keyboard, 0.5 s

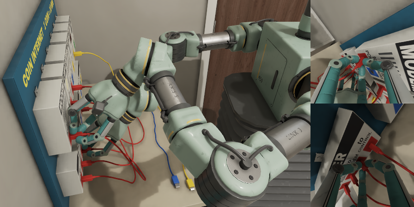R -204 553 543, -73 67 -17, 65 75 16, 14, tips 0 -9 144, 15 9 146, -15 9 146. L -179 393 436, -71 68 -21, -66 -74 -17, 13, tips 0 9 144, 16 -8 146, -14 -9 146. Base. Camera 1504, 0 58 81, 100 0 0

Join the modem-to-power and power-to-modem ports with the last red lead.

R> z11 thumb 0 -6 2 index 0 0 1 middle 0 0 1 L> d1 r1 z12 thumb 0 8 2 index -2 0 1 middle -1 0 1
